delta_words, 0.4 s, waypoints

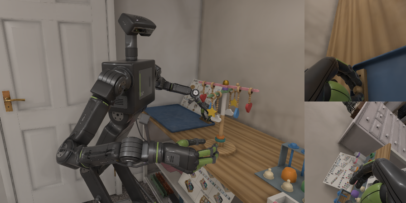R 164 283 539, 84 0 55, 54 8 -83, 30, tips 15 24 125, 24 69 126, 6 69 125, -10 40 66, -22 39 59. L 426 551 1482, 14 98 15, -75 1 66, 10, tips 16 -36 123, 23 -61 124, 6 -61 124, -10 -40 64, -21 -39 58. Base. Camera 1383, 0 27 96, 100 0 0

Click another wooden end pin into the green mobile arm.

R right 1 tipaway 0 open 1t500500500i500501500m500499500r500500499l500500500 L right 1 up 26 near 1 tipaway 0 close 9t501482492i499509498m499510496r500500495l501500497 B500499500
